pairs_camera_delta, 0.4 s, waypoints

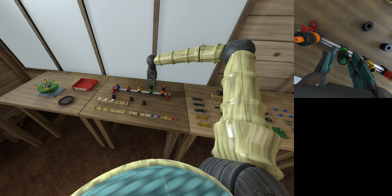R 39 -111 923, 0 73 68, -100 1 -1, 44. Head -22 43. Camera 667, 0 -73 -69

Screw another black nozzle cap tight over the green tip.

position x=+0 y=+0 z=+0 rotation rx=+0.4 ry=-11.1 rz=-10.4
